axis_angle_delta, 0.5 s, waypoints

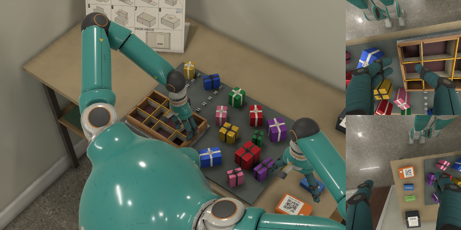R 301 -252 279, 0 0 -100, 0 100 0, 126, tips 0 -75 146, 12 74 147, -12 74 147. L 326 213 99, 0 -11 -99, 11 99 -11, 48, tips 0 34 146, 12 -32 147, -12 -30 147. Base. Camera -485 -653 1620, 42 48 -77, 70 -72 -6

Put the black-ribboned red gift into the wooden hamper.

right position: 0.0 0.0 0.0; index: 0.0 0.0 0.0; middle: 0.0 0.0 0.0
left position: 2.6 -5.6 0.4; rotation: -0.04 -0.02 -1.00 45.0; gripper: 6.7; thumb: 0.0 0.9 0.0; index: 0.0 -1.0 0.0; middle: 0.0 -1.1 0.0
base: 0.0 0.0 0.0
